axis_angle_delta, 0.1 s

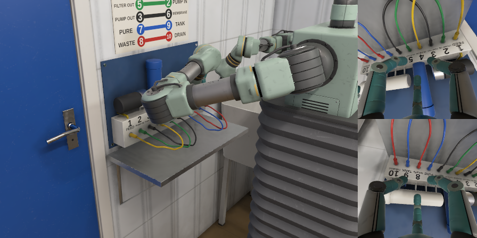R 540 -123 212, 62 6 -79, 23 94 25, 48, tips 0 -32 147, 28 16 147, -28 16 147. L 541 93 212, 62 -7 -78, -14 97 -19, 48, tips 0 32 147, 28 -16 146, -28 -16 146. Base. Camera -231 987 628, 60 -70 -39, -76 -65 -1

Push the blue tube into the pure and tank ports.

right position: -0.5 1.1 0.0; rotation: -0.28 0.05 -0.96 4.1; gripper: 4.9; thumb: 0.0 0.0 0.0; index: 0.0 0.0 0.0; middle: -0.1 0.0 -0.1
left position: -0.5 5.1 0.0; rotation: -0.23 0.07 0.97 7.7; gripper: 4.9; thumb: 0.0 0.0 -0.1; index: 0.0 0.0 0.0; middle: 0.0 0.0 0.0
base: 0.0 0.0 0.0
